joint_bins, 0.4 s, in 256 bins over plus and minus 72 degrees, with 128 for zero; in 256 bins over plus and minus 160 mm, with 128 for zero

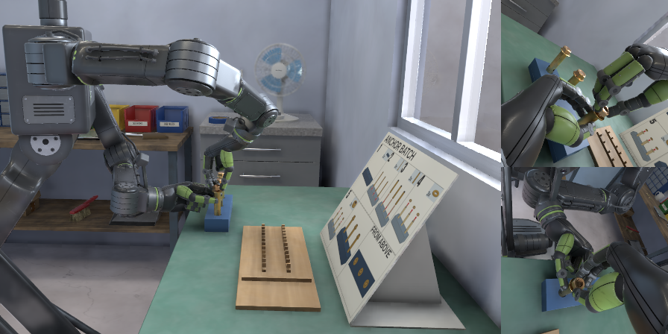R joints 91 38 -112 90 -48 70 83, 401 -132 117, -3 1 -100, -69 72 3, 10, tips 17 33 124, 23 61 126, 6 54 124, -10 43 56, -22 42 51. L joints 23 -8 -91 79 121 101 0, 393 -128 79, 89 -44 -14, -44 -90 0, 12, tips 15 -32 124, 23 -58 125, 7 -59 125, -10 -43 56, -22 -42 51. Torso joints 436. Base. Camera 186 -1312 441, 24 94 -23, 97 -24 2

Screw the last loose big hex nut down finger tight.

128 127 128 127 128 129 127 51 126 109 133 130 143 132 128 137 130 128 128 128 128 128 128 128 128 128 128 128 128 128 0 128 128 128 128 128 128 128 128 128 128 128 128 128 128 128 128 128 128 128
